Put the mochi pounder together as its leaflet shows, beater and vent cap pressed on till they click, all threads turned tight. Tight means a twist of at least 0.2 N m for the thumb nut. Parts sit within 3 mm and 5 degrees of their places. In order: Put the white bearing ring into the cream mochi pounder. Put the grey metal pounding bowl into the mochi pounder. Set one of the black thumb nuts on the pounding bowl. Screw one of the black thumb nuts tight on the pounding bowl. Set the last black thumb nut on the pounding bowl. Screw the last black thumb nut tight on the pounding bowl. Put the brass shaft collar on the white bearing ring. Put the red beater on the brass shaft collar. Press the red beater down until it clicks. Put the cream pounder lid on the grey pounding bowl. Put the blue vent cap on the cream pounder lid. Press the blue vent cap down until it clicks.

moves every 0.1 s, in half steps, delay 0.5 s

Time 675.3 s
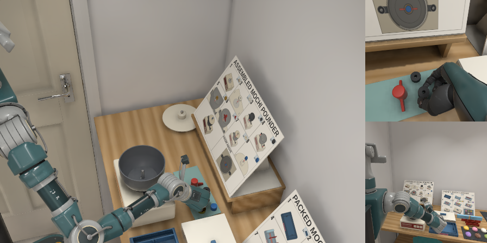C546 R521858505495585553596518480010t515529624i516564625m506544570r491540563l479540557e435808430

R494450495500496500500
R490420487500492500500
R485404477500488500500m500501498r500501498l500501498
R480396471500482500500e512430445
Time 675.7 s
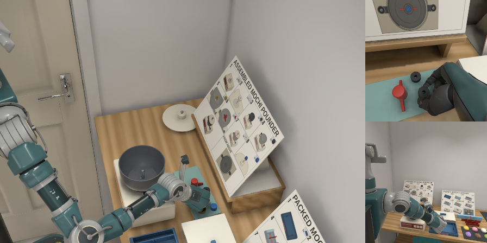C546 R521858505495585553596518480010t515529624i515564625m506544566r491540559l479540554e435808430

R478394467500478500500
R477394465500476500500r500502499
R472396464502472501500
R471402463502468501500
